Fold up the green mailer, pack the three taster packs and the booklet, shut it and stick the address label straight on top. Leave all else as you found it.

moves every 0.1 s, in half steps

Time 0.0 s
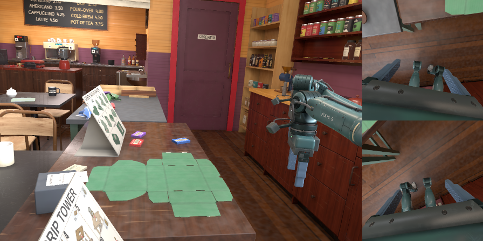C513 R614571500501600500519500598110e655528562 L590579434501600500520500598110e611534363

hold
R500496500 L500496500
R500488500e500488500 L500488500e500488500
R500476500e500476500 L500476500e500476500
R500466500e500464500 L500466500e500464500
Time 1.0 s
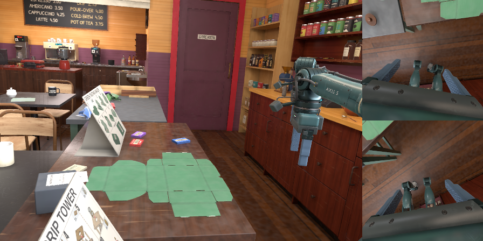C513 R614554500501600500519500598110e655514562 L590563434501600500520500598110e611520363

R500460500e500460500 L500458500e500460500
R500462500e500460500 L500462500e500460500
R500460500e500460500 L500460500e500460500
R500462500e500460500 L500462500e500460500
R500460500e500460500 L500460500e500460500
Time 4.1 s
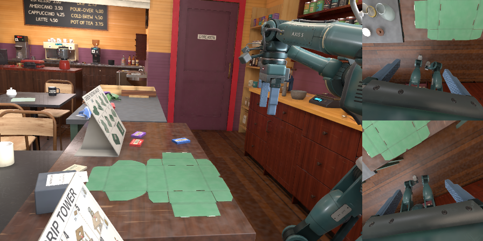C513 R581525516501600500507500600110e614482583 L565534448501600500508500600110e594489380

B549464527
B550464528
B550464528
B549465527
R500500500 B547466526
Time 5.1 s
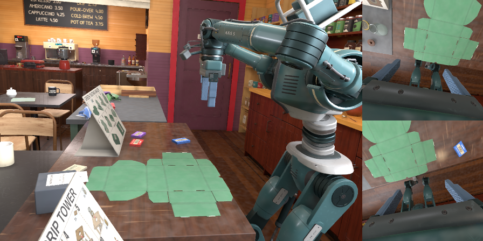C513 R527526533501600500488500599110e547482605 L524534464501600500489500599110e566489402

B520485511
B514490508
B508494505
hold
hold
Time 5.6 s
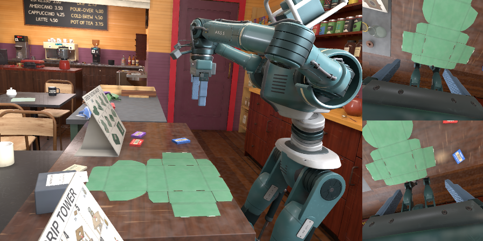C513 R519526535501600500486500599110e537482607 L518534465501600500486500599110e561489404

hold
hold
hold
hold
R503500497498500499500
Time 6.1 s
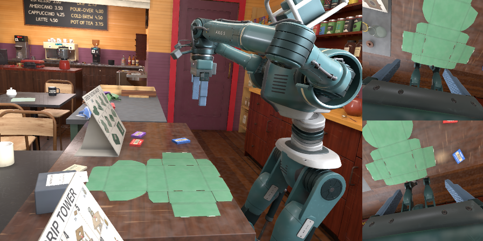C513 R519525535501600500486500599110e538482607 L518534465501600500486500599110e561489404

R508502492495502495500
R513504486491506490500
R520502481488510486500e501502504
R527500475483512482500e504502507
R532498469478514479500e504504509
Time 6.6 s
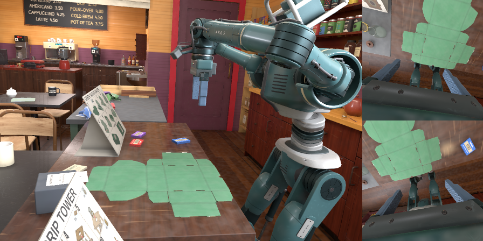C513 R524526530511599490493510599110e538483608 L518534465501600500486500599110e561489404

R536496462475518473500e502510510
R540490455473522467500e500512510
R543480450472524462500e500514510
R542470446469530456500e503514512
R539458443467536450500e503516514
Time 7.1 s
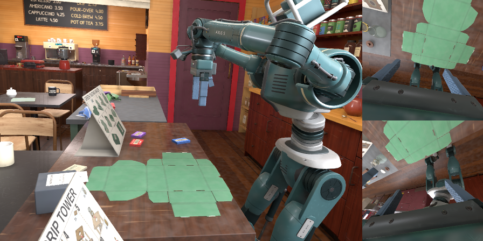C513 R534522518535585461521533592110e538486611 L518534465501600500486500599110e561489404

R534446438466540445500e503516514
R523434436466544438500e503518514
R509422436468548430500e503518512
R488414437470554421500e503518512
R467412440470558415500e502518510
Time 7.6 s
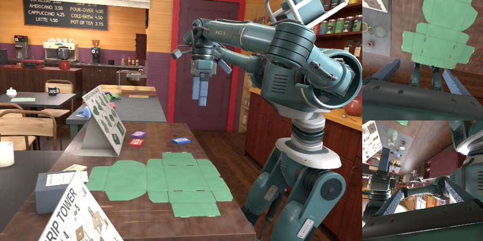C513 R539503501548541422575526560110e539491614 L518534465501600500486500599110e561489404

R444418448473558410500e500522508
R423430457479558406500e497524505
R405448466482556403500e497520503
R393470475486556402500e497520503
R385496485489556400500e496520501
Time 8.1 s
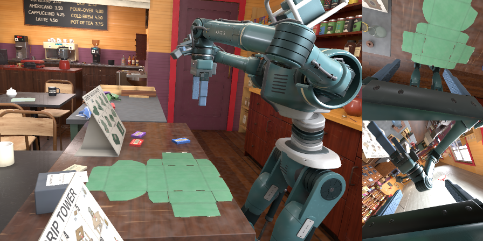C513 R517486490513495401588454513110e538496615 L518534465501600500486500599110e561489404

R382520497491556397500
R385546508493556397500
R390570521493556397500
R401592533495556396500
R414610544494558394500
